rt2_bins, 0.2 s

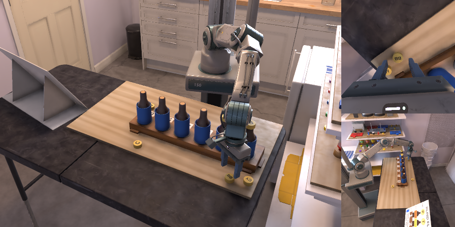R 736 127 67, 0 0 -100, -73 -68 0, 55. Base. Camera 1541 107 851, -79 -18 -58, -21 98 -1

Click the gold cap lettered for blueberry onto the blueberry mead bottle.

0 128 129 113 128 128 128 127 128 128 128
